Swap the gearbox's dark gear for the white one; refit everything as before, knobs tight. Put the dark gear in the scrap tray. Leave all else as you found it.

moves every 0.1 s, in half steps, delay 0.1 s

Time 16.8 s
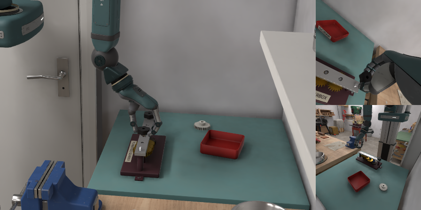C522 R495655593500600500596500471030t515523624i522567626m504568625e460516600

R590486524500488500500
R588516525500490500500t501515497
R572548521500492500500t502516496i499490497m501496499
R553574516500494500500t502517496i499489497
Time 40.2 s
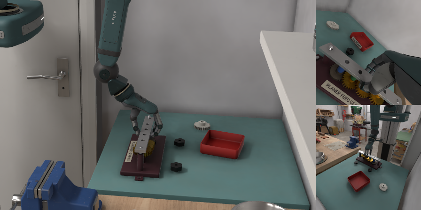C522 R495672622503600503600497491027t515525624i520567625m504567625e470532618

R504486500
R500486500
R495486499
R497486499
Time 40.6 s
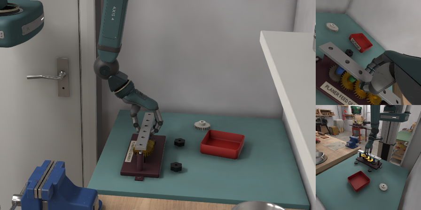C522 R495669622503600503600497491027t515525624i520567625m504567625e469529619

R502486499
R502490499
hold
hold
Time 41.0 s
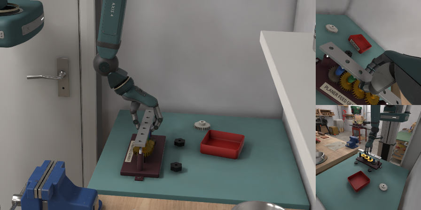C522 R495666622503600503600497491027t515525624i520567625m504567625e468527618

hold
R500492500
R500482500t501518495
R512462500
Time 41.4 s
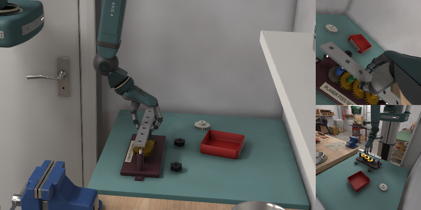C522 R495666622503600503600497491027t515525624i520567625m504567625e468526618

R529448497
R557452495
R583472492
R593504493
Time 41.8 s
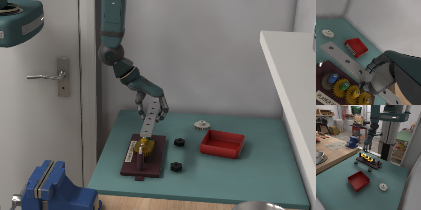C522 R501657621503600503600497491027t515525624i520567625m504567625e465518619

R586534492
R563562494500500500500
R541582495
R520594498
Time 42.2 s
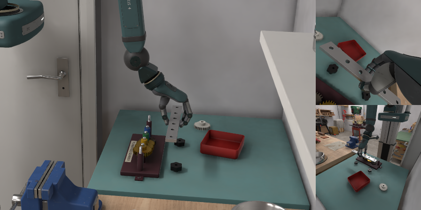C522 R519663620503600503600498490027t515525624i520567625m504567625e468526618

R509594499
R500578500
R497556499
R497530499
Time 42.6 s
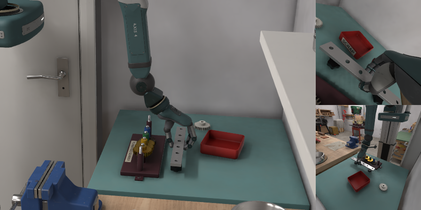C522 R522682620502600503600498490027t515525624i520567625m504567625e472544618

hold
hold
hold
R500500500t500515496i500490497m501495498
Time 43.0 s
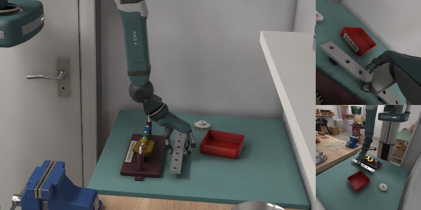C522 R521686619503600503599497490027t515525624i520567625m504567625e472548618

Rt500506499i500496499m500498500
Rt500499500i500501500m500501500
Rt500497500i500503500m500503500
Rt500496500i500505500m500505500
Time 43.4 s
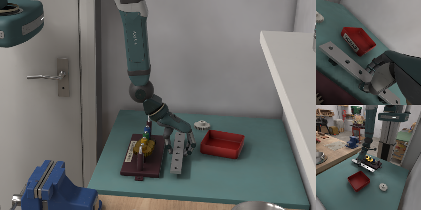C522 R521686620503600503599497490030t515523624i521568625m504568625e472548618

Rt500493500i500508500m500507500
Rt500495500
hold
hold
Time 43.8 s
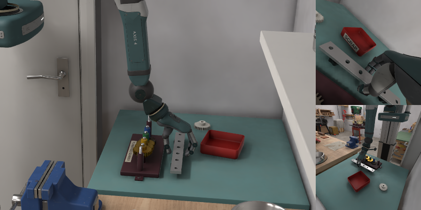C522 R521686619503600503600497490044t515517624i521576625m504576625e472548618

R500498500
R500496500
R500480500
R498458501
R491434508500498500500
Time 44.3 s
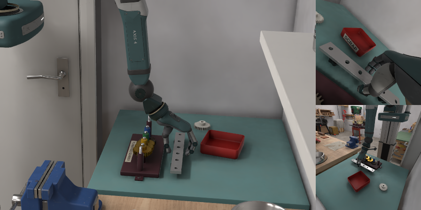C522 R521685620503600503600497490044t515517624i521576625m504576625e472547618

R474422519498496501500
R454434536498490501500
R434458550498486504500
R422482561498482504500
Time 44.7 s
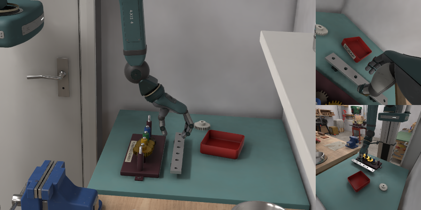C522 R516670623503600503600497494044t515517624i521576625m504576625e470532620

R419496563498480504500
R431506556497482502500
R446510543497486502500
R468508525499492503500
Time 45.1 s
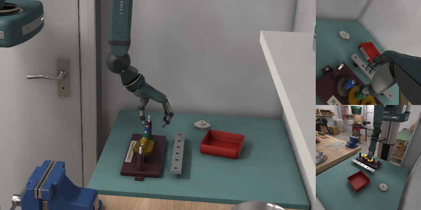C522 R500668635501600500600499507044t515517624i521576625m504576625e468528629

R488504511
R499502503500498500500
R501500502
R501500502500500500500
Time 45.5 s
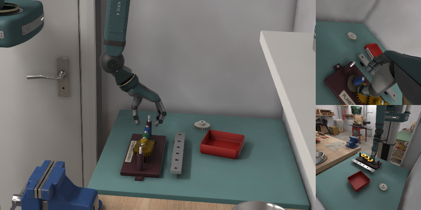C522 R496670638500600500599500511044t515517624i521576625m504576625e469529631

Rt501504500i500496500m500497500
R500512500t501506500i500495500m500495500
R500528500i500495500
R500538500t500504500i500495500m500495500
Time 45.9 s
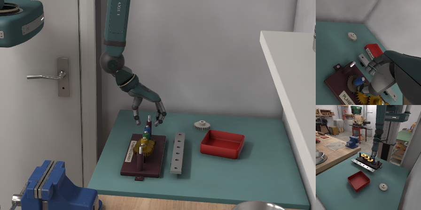C522 R496670638500600500599500511038t515520624i521573625m504573625e469530631

R500534500t500503500i500495500m500495500
R500522500t500503500i501495500m500495500
R500508500t500503500i501495500m500495500
Rt500504500i500495500m500495500
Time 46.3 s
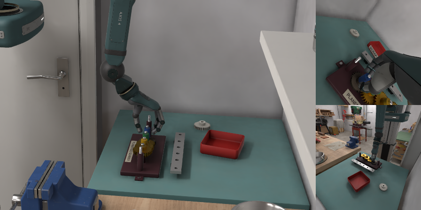C522 R496677638500600500599500511028t516525624i521567625m504567625e470536632

Rt500504500i500495500m500495500
Rt500504500i500495500m500495500
Rt499504500i500495500m500495500
Rt499504500i500494500m500495500
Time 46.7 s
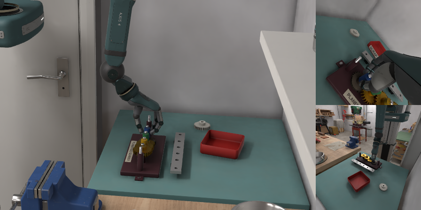C522 R496677639500600500599500511017t516529624i521561626m504561625e470536632

Rt499500500i500498500m500499500
Rt501505499i499496498m501499499
Rt501510497i499494497m501497498
Rt501513496i499491497m500495498
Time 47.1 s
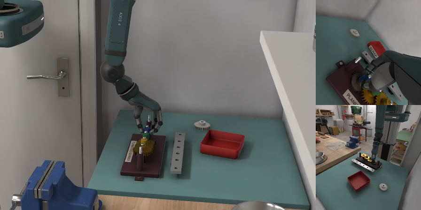C522 R496677639500600500599500511014t515530625i521559626m504559626e470536632

hold
R499480498t501509497i500492497m500496498
R499454498t501510497
R499438498t501509497
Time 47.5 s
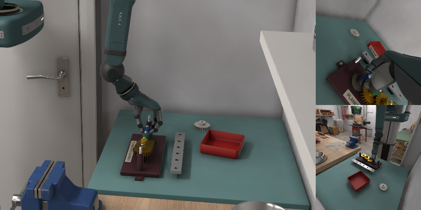C522 R496676639500600500599500511012t516532624i521559626m504559625e470535632

R498434501t500508498i499494498
R499424505t500507498i499495498
R498412513500496500500i499496499
R490414536500490500500i499495499
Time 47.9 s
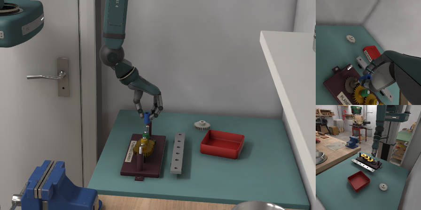C522 R496662639500600500599500512011t516532624i521558625m504559625e466521631

R483424563500484500500t500509497i499494498
R478458586500478500500t500511497i500493497
R475494600500474500500m500495498
R478538591501476502500t501511497
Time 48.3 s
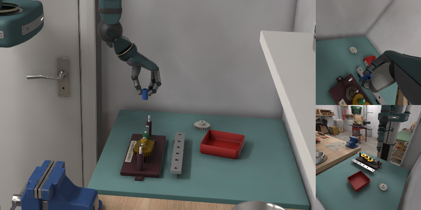C522 R493647650501600500597499522011t515532624i521557625m504559625e457507638

R484574572501482502500i499494498
R489598545500488500500
R493608525
R494612510500498500500
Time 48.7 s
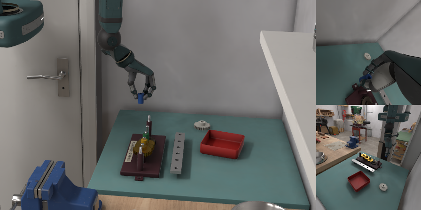C522 R490660665500600500593500536010t515532624i521557625m503559625e460519650

R498608504
R498588501
R498566501
R500536500
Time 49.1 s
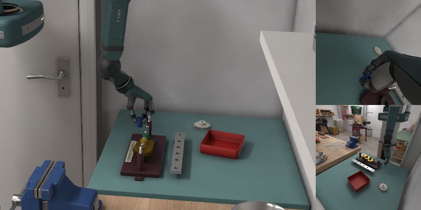C522 R489682666500600500593501537010t515532624i521557625m503559625e466541653

R500512500t501509498i500495499m501495498
Rt500507498i500497499
R499500498
hold
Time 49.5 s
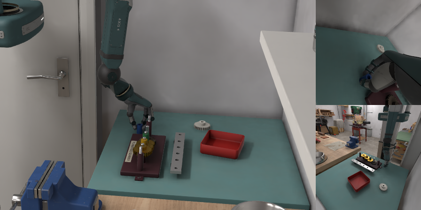C522 R489687666500600500593500537011t516532624i522557625m504559625e466546653

R500500500500500500500
Rt500505499i500498499m500497499
Rt500501500i500499500m500499500
Rt500498500i500502500m500502500
Rt500496500i500504500m500504500
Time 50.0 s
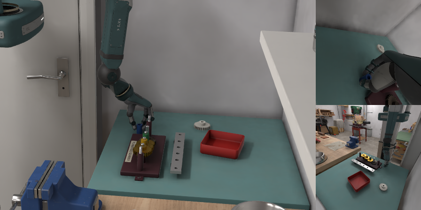C522 R489687666500600500593500537012t516531624i522558625m504559625e466546653

Rt500492500i500510500m500510500
Rt500492500i500511500m500510500
Rt500496500
hold
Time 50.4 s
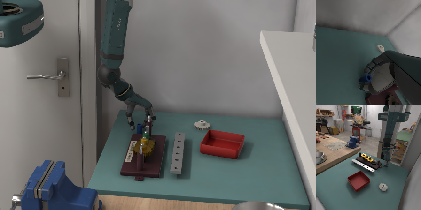C522 R489687666500600500593500537031t515523624i522568625m504569625e466546653

hold
R500498500
R500488500
R500464500
R500438496
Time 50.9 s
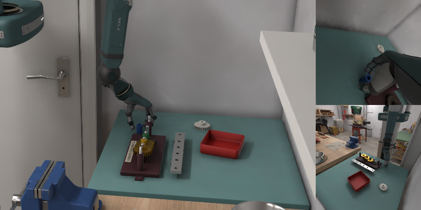C522 R489686666500600500593500537033t515523624i522570625m504571625e466545653

R503414485500504500500
R506410466500510500500
R511422438500516500500
R513446414500522500500
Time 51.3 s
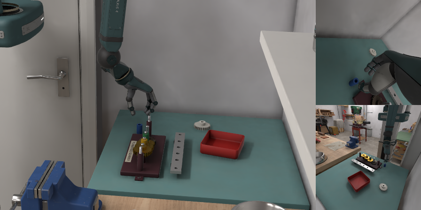C522 R490670663500600500594500534033t515523624i522570625m504571625e464529650

R516472399500526500500
R518492391500528500500
R519508388498530501500
R516522399498526501500
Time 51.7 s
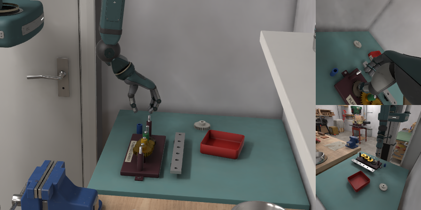C522 R493662644501600500599499516033t515523624i522570625m504571625e465522635

R511538427500518500500
R507538457500510500500
R502522480
R499506491
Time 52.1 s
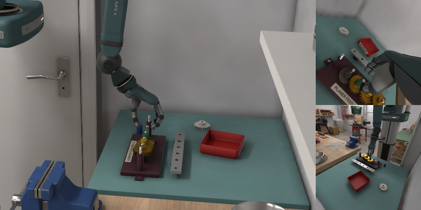C522 R495669629500600500600500502033t515523624i522570625m504571625e469528624

R500500496500500500500
hold
hold
R500516500t500505500i499497500m500495500
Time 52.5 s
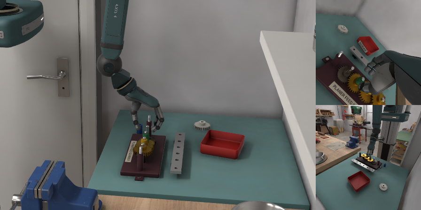C522 R495670627500600500600500501033t515523624i522570625m504571625e469529623

R500532500
R500538500i500497501m500495500
R500532500t500504500i500497501m500495500
R500518500i500496500m500495500
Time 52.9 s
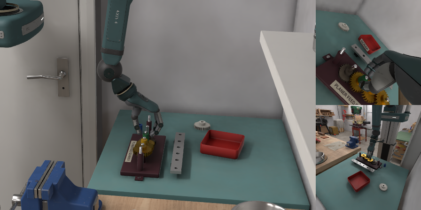C522 R495675628500600500600500501024t515527624i521567625m504566625e470534623

Rt500503500i500494500m500495500
R500500500t500503500i500494500m500495500
Rt500503500i500494500m500495500
Rt499499500i500494500m500499500
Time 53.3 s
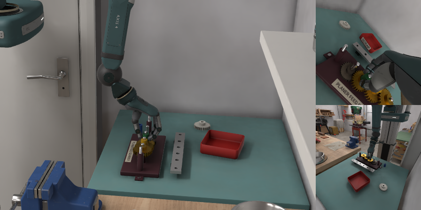C522 R495677628500600500600500501015t516531624i521561626m504560626e471536623

Rt500504499i500497499m501499499
Rt501510497i499495497m501497498
hold
hold
